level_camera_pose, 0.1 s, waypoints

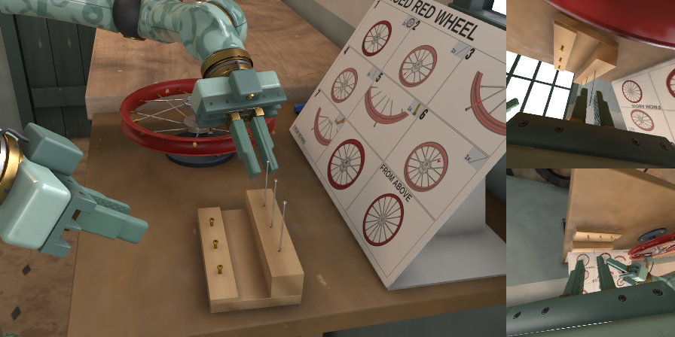R -108 269 366, 58 65 49, -64 0 76, 22. L 20 309 542, 33 61 -72, 91 0 42, 13. Base. Camera 406, 2 50 87, 100 -3 0
R473567341558565549436500576022 L505577386533561428591500542013 B500500500

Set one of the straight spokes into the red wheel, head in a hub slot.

R473567341558565549435500576022 L507584382533562428591500542013
